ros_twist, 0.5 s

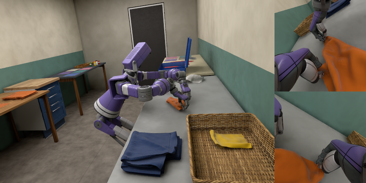R 558 -171 27, 1 0 -100, 96 -28 1, 0, tips 15 48 121, 21 55 125, 3 56 124, -13 53 121. L 575 3 27, 1 0 -100, -37 93 0, 0, tips 16 -45 121, 21 -58 125, 4 -55 123, -13 -53 122. Base. Camera 561 -1602 608, -23 93 -28, 97 20 -12

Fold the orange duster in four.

right_twist: {linear: {x: 0.000, y: -0.002, z: 0.054}, angular: {x: -0.01, y: -0.03, z: 0.08}}
right_gripper: {position: 0.000}
right_thumb: {thumb_x: 0.000, thumb_y: 0.000, thumb_z: 0.000}
right_index: {index_x: 0.000, index_y: 0.000, index_z: 0.000}
right_middle: {middle_x: 0.000, middle_y: 0.000, middle_z: 0.000}
right_ring: {ring_x: 0.000, ring_y: -0.002, ring_z: 0.000}
left_twist: {linear: {x: 0.002, y: 0.009, z: 0.055}, angular: {x: 0.00, y: -0.05, z: 0.19}}
left_gripper: {position: 0.000}
left_thumb: {thumb_x: 0.000, thumb_y: 0.000, thumb_z: 0.000}
left_index: {index_x: 0.000, index_y: 0.000, index_z: 0.000}
left_middle: {middle_x: 0.000, middle_y: 0.000, middle_z: 0.000}
left_ring: {ring_x: 0.000, ring_y: 0.000, ring_z: 0.000}
cmd_vel: {linear: {x: 0.000, y: 0.000}, angular: {z: 0.000}}
